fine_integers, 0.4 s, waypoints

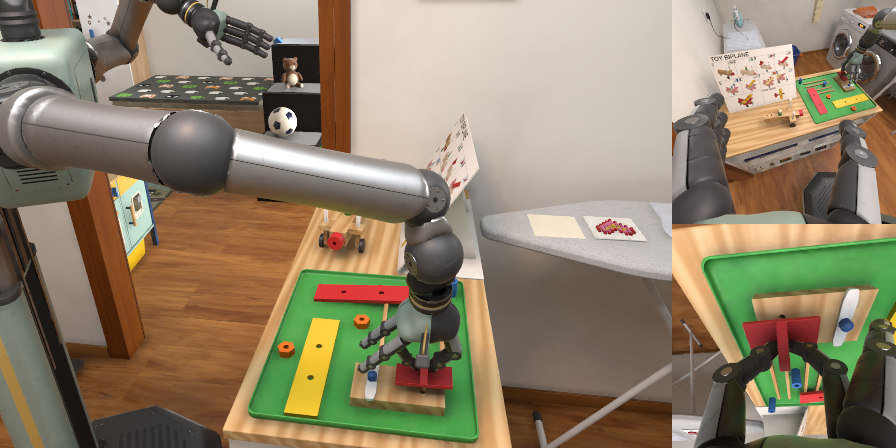R 607 -522 71, 9 17 -98, -89 45 -1, 6, tips 0 -13 144, 23 95 136, 0 10 146, -23 97 134. L 469 183 447, 63 -61 -48, -72 -69 -6, 126, tips 0 76 145, 23 -74 147, 0 -74 147, -23 -74 147. Base. Camera 289 -1081 659, 26 84 -47, 95 -30 -1
60744,-52194,7051,-15596,25277,1378,604,0,-1330,14436,2303,9493,13576,0,1044,14623,-2303,9720,13381,46896,18286,44658,22267,-9879,13562,12610,0,7575,14485,2303,-7410,14652,0,-7410,14652,-2303,-7410,14652,0,0,0

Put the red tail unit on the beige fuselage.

61336,-47682,12538,-14756,24783,-1549,0,0,166,13802,2303,8441,14203,0,-1131,13479,-2303,8992,13944,46778,18272,44698,22258,-9880,13582,12610,0,7575,14485,2303,-7410,14652,0,-7410,14652,-2303,-7410,14652,-1,7,3
